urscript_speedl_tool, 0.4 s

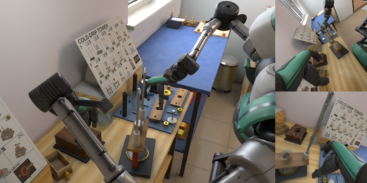R 81 584 812, -14 98 -16, -78 0 63, 70, tips 15 -2 126, 20 98 127, 4 68 119, -10 41 66, -21 39 60. L -117 465 494, 0 100 0, -19 0 -98, 66, tips 15 -6 124, 24 -86 125, 6 -87 126, -10 -40 66, -21 -39 60. Base. Camera 1565, 2 55 83, 100 -4 0

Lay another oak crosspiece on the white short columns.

speedl(in_tool([0.000, 0.000, 0.000, 0.00, 0.00, 0.00]), a=5) # right
rq_move(0) # right
set_thumb([0.000, -0.003, 0.000]) # right
set_index([0.006, -0.001, 0.002]) # right
set_middle([0.004, 0.028, 0.000]) # right
set_ring([0.000, 0.000, 0.000]) # right
set_little([0.000, 0.000, 0.000]) # right
speedl(in_tool([0.000, 0.000, 0.000, 0.00, 0.00, 0.00]), a=5) # left
rq_move(81) # left
set_thumb([0.000, 0.000, 0.000]) # left
set_index([0.000, 0.000, 0.000]) # left
set_middle([0.000, 0.000, 0.000]) # left
set_ring([0.000, 0.000, 0.000]) # left
set_little([0.000, 0.000, 0.000]) # left
set_base([0.000, 0.000, 0.000])
